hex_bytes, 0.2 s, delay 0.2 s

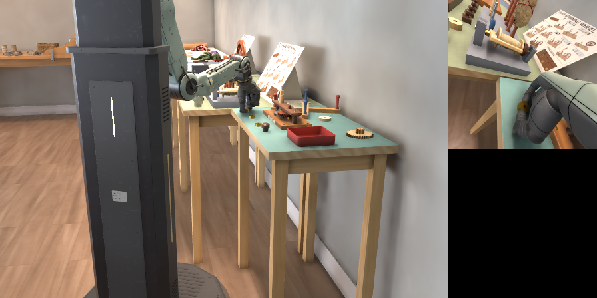R 97 419 1926, 0 100 0, 44 0 90, 10, tips 22 35 128, 24 75 130, 8 54 76, -14 52 68. Base. Camera 1216, 0 29 96, 100 1 0

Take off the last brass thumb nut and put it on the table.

800800800800800800E708008008007F08077F8800800800800800800800800800
